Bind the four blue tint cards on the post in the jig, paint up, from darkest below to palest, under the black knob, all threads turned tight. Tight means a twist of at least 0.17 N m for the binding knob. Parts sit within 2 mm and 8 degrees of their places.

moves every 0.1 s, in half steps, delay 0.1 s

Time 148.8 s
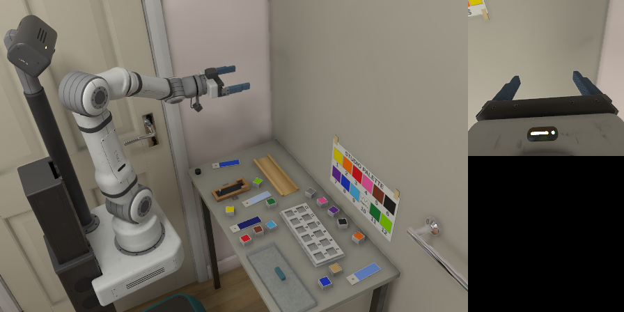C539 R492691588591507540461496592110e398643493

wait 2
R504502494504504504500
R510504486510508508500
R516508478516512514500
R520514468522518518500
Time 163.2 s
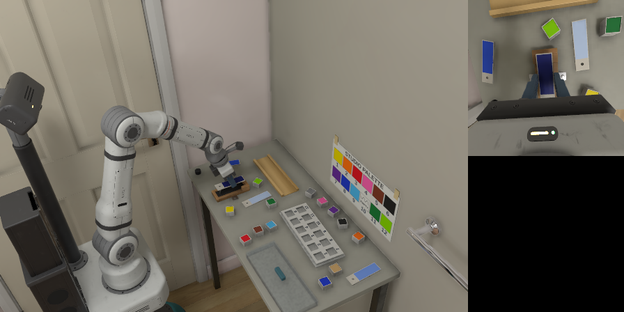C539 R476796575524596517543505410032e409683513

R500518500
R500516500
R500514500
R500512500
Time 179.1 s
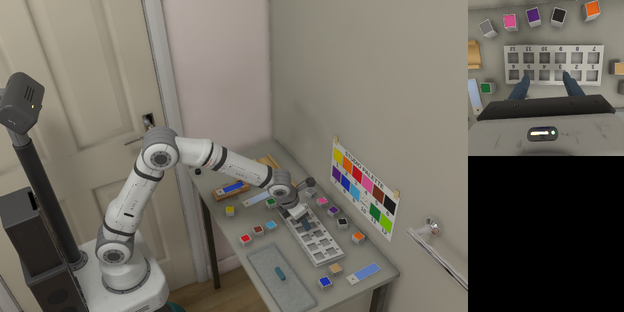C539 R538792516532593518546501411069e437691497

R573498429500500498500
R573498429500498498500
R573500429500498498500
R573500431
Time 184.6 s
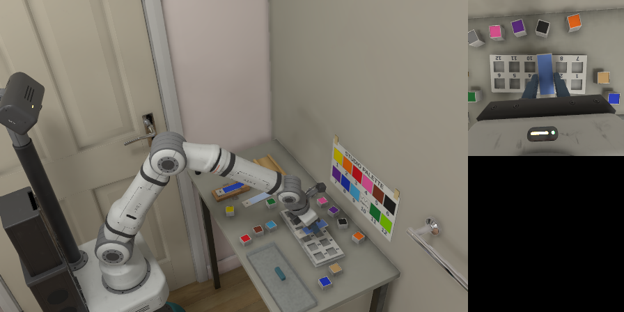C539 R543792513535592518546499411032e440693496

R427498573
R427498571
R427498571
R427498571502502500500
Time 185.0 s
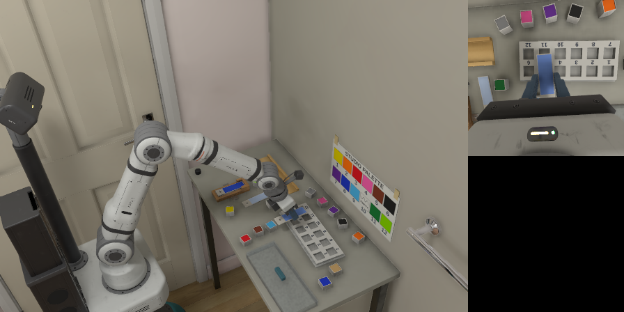C539 R527792529535592517545499411032e430688501

R429498571
R429498571
R429500573500500502500
R427498573
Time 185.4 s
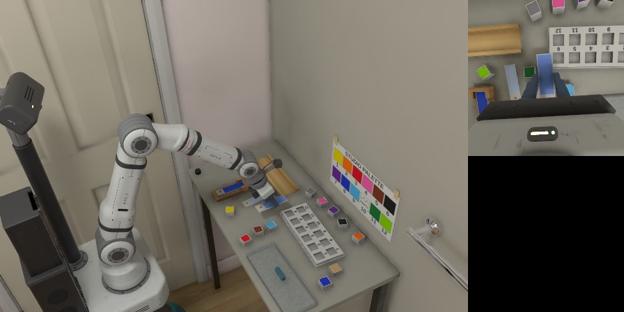C539 R511791544536592517544500410032e420684505

R427498571
R427498571500502500500
R429498571
R429498571
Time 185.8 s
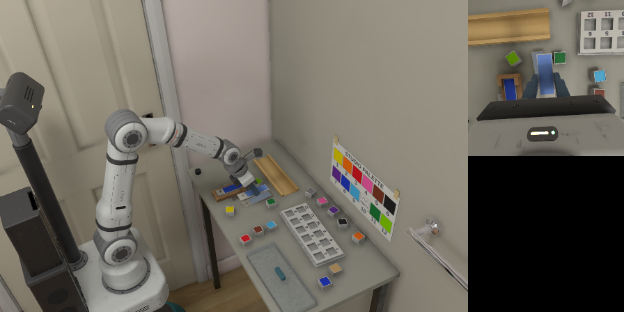C539 R496791559536592517544499410032e412682508

R435498565
R443500557
R458500540
R474500524
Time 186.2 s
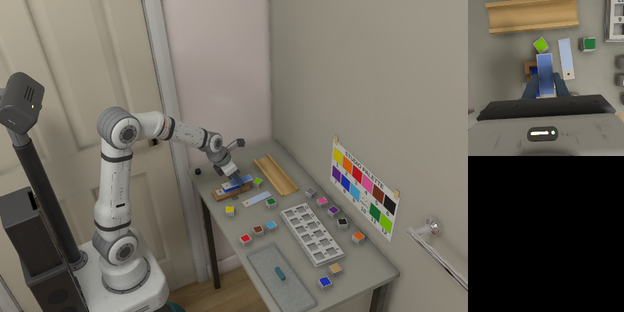C539 R482791573536592516543499410032e407681511

R488500512
R496500504
hold
hold
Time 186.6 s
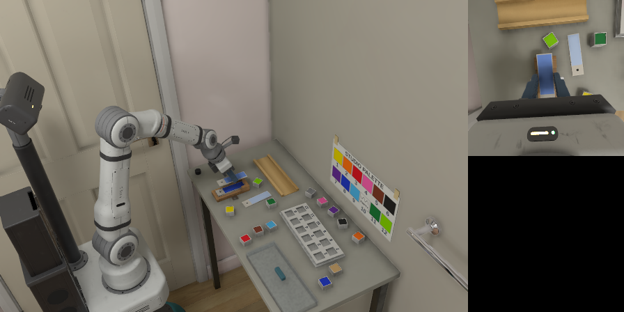C539 R478791576536592516543499410032e406681512

R498502498
R496506498
R494510496
R492516496
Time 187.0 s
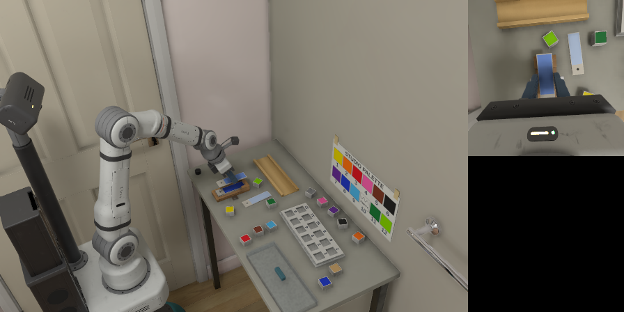C539 R477792576536592517543499410032e406681512

R490520496
R492522496500502500500
R496520498
R500518500
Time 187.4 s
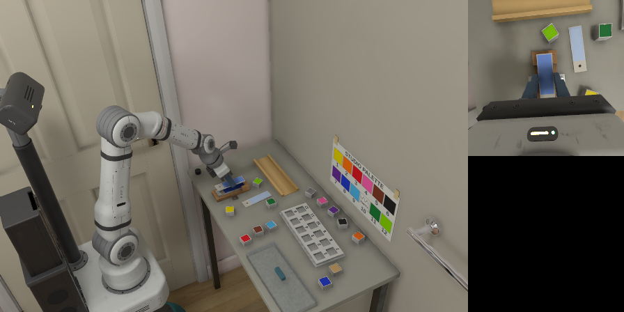C539 R476796575536592516543499410032e406682513

R500516500
R500514500
R500512500
R500512500
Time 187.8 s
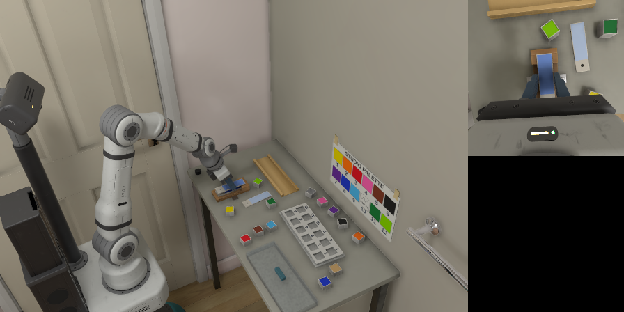C539 R476799575536592516543499410032e408682514

R500508500
R500504500
R500502500
hold
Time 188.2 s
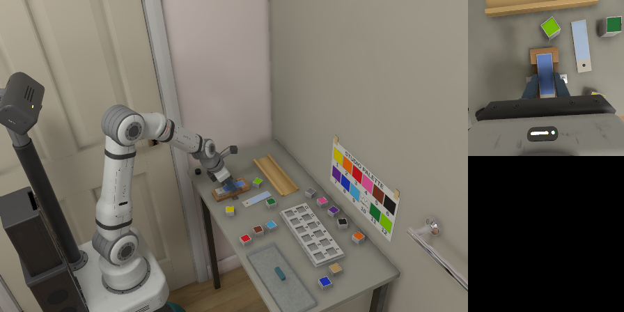C539 R476801575536592516543499410032e409683515

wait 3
R500498500
hold
R502496500
hold
hold
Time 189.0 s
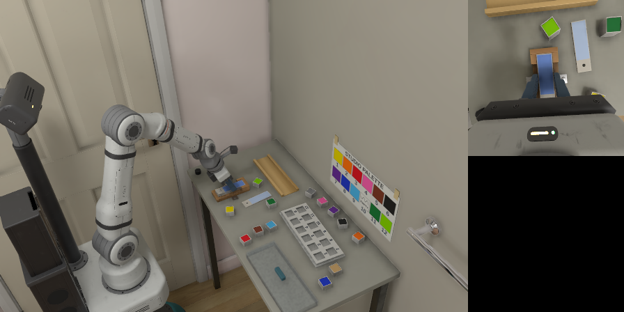C539 R476801575536592516543499410032e409683515

R500502500
hold
R500504500
hold
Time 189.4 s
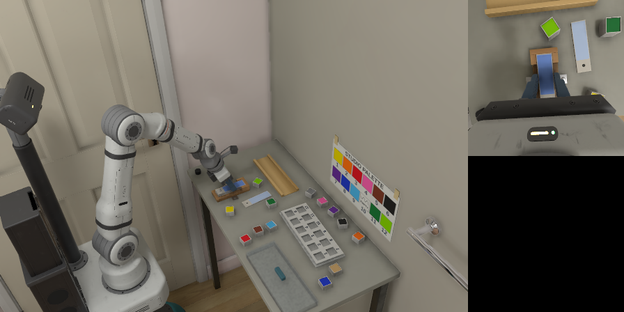C539 R476801575536592516543499410032e409683515

hold
hold
hold
hold
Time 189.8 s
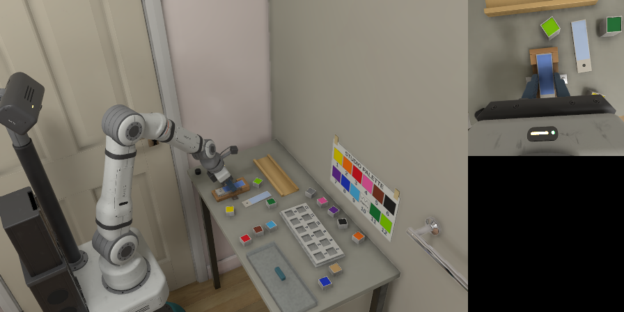C539 R476801575536592516543499410032e409683516

R500498500
R498496500
hold
R500498498
hold
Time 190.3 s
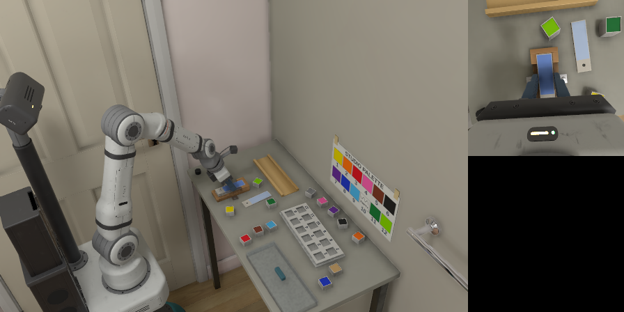C539 R476801575536592516543499410032e409683515

R500500500
R500502500
R500504500
hold
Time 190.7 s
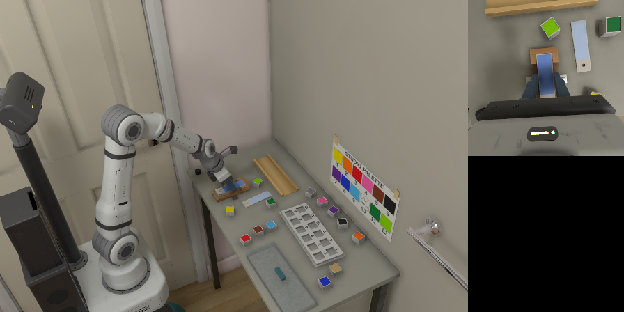C539 R476801575536592516543499410032e409683515

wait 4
R500498500
R500496500
hold
R500498502
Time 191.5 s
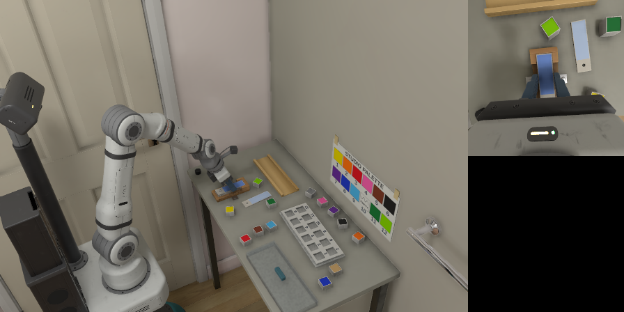C539 R476801575536592516543499410032e409683515

hold
R500500500
R500502498
hold
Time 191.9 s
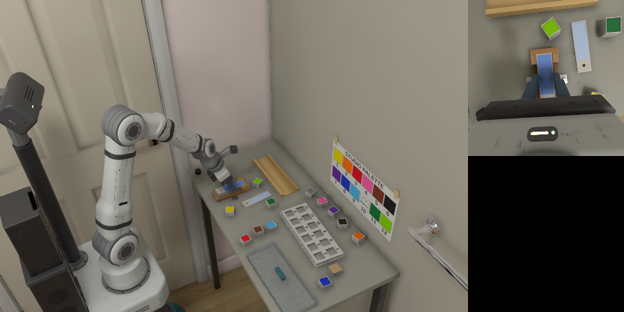C539 R476801575536592516543499410032e409683515

R500502500
hold
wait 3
R500500500500500500508
hold
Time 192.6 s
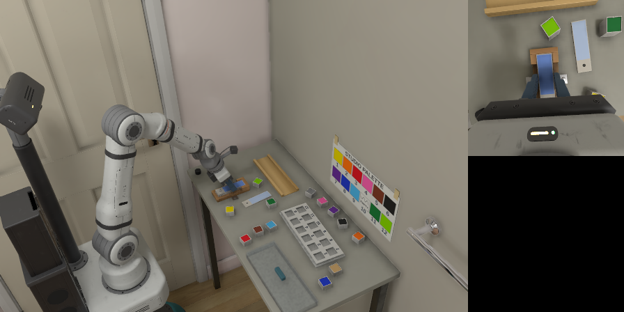C539 R476801575536592516543499410032e409683516

hold
hold
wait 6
R500490500
R502478498
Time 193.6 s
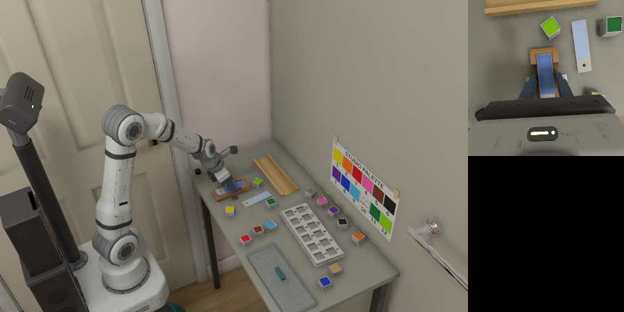C539 R476801575536592516543499410040e409683516

R508466496
R518462490500498502515
R540466480498494504500
R560478471498492506500
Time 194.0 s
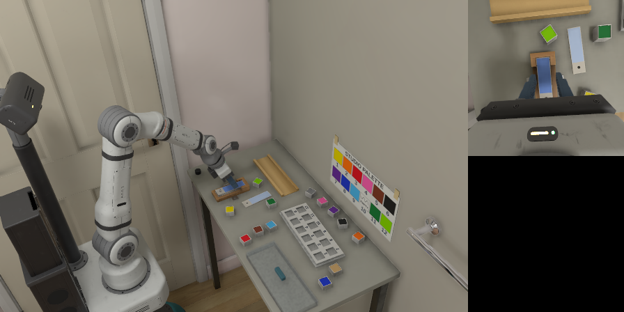C539 R478795574535592516543500410040e407682512

R574494465496492508500
R576508463496492508505
R566518467498494504500
R552524473498496502500
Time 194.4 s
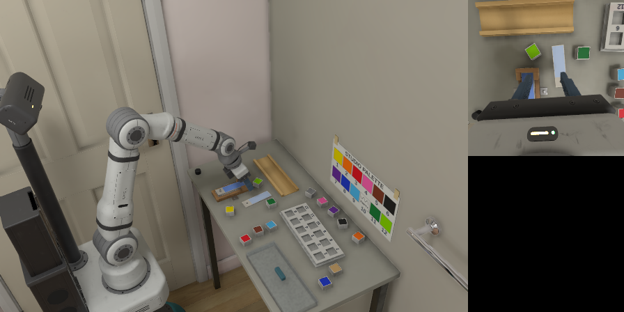C539 R492793567529594516548500413059e414684512

R532520482
R520516490
hold
R502502500
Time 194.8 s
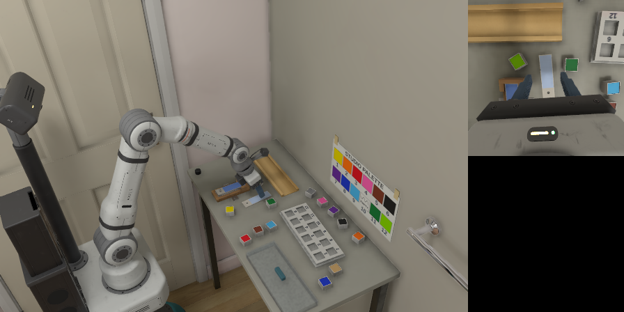C539 R500797563528595516550500413059e421686513

hold
hold
hold
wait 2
R500506500500500500482
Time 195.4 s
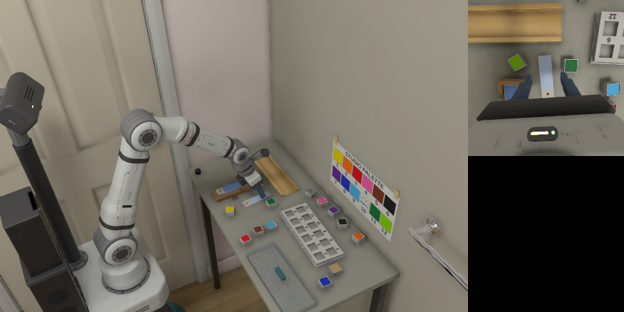C539 R500798563528595516550500413059e421686513

R500514500
R500522500
R498528500
R498528500
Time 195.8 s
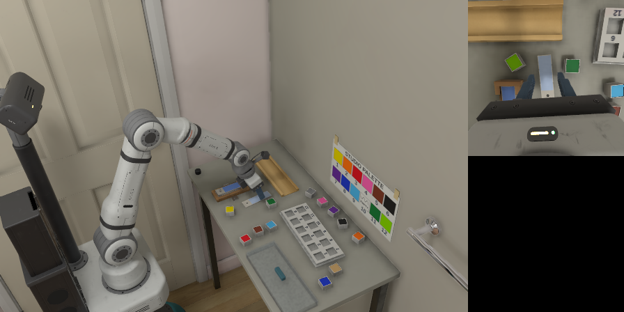C539 R500801563528595516550500413043e423687514

R500524500
R500514500
R500508500
hold
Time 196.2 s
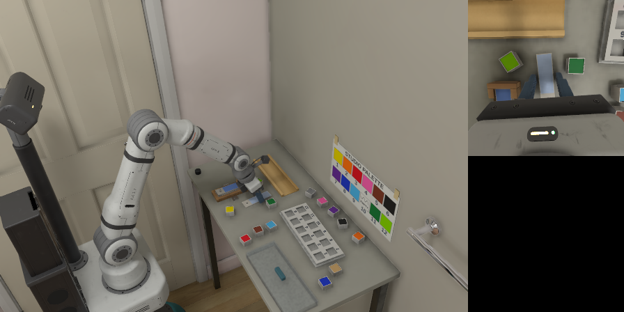C539 R500806563528595516550500413041e425688516

hold
R500500500
hold
R500500500500500500491
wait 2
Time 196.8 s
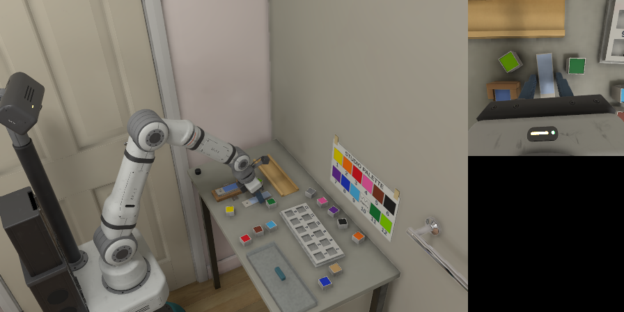C539 R500806563528595516550500413038e425689516

hold
hold
hold
R500492500
R500482500
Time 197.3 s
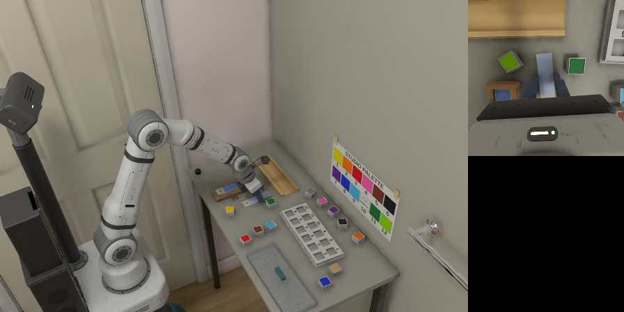C539 R500806563528595516550500413032e425689516

R498466500
R496454502
R484452508
R470456516500502500500
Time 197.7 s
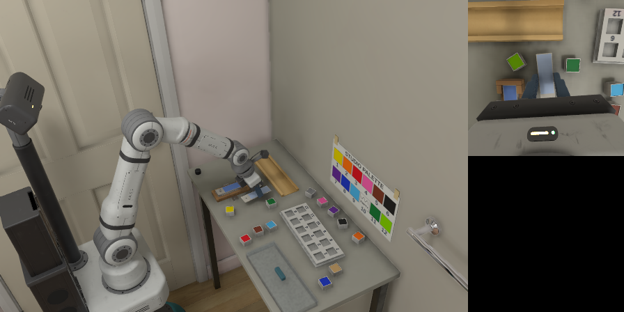C539 R500798564528595516550500413032e422687514

R448468529500506500500
R432478541500508500500
R426488545500508500500
R432492539502508500500
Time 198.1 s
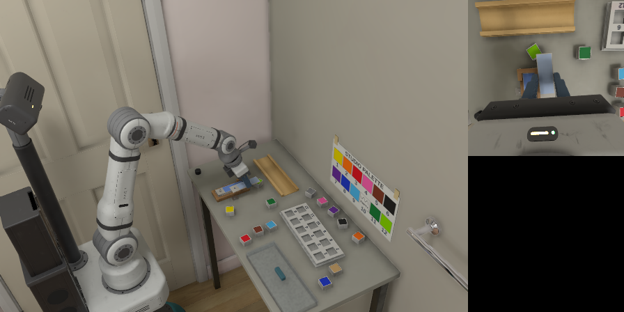C539 R488792570529595515546500411032e413683513

R450494529502506500500
R466498518
R484500510
hold
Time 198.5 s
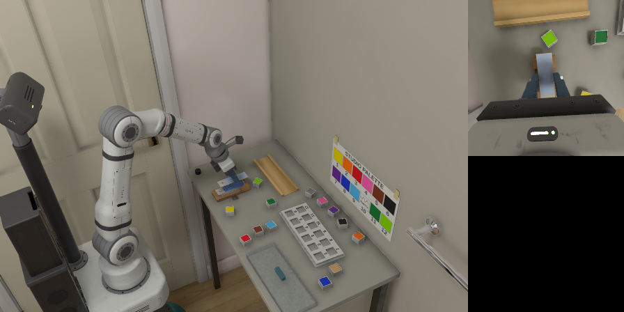C539 R478791576530594514543500410032e408682513

hold
hold
R498502498
R496506498
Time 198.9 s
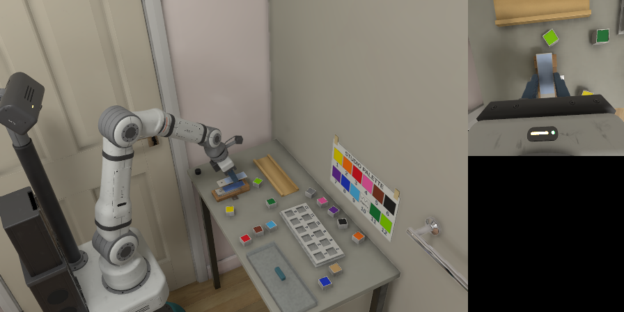C539 R478791576529594514543500410032e407682513

R492512496
R490518494500502500500
R492520496
R494520498
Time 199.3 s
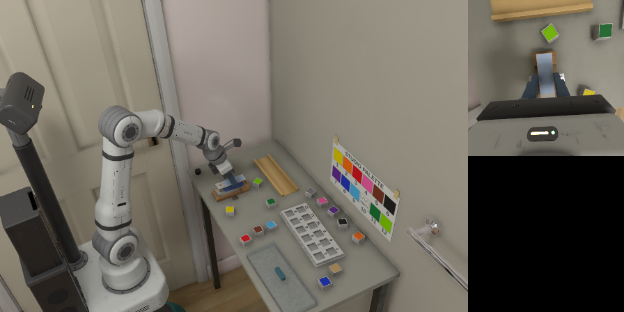C539 R476794575530594514542500409032e407682513

R496520498
R498518498
R500516502
R500512502
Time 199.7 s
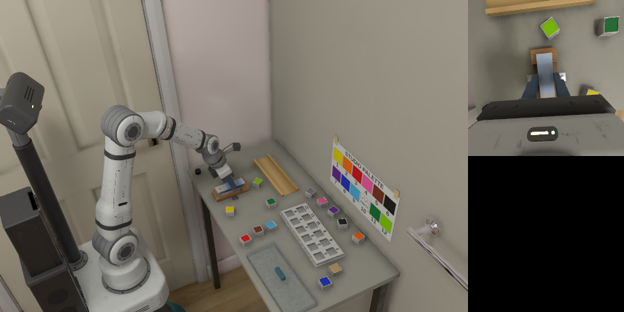C539 R476798575530594514542500409032e409683514

R500508500
R500504500
hold
R500500500
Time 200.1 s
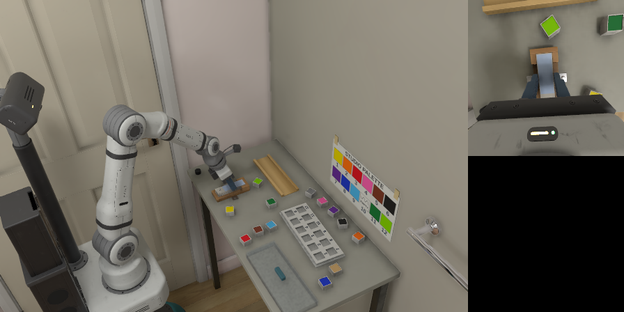C539 R476800575530595514542500409032e410683516

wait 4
R500498500
R500496500
R500496498
hold
R500502500
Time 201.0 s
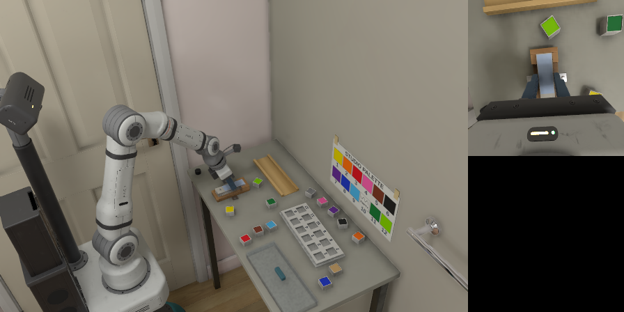C539 R476799575530594514542500409032e410683515

hold
R500502500
hold
hold
hold
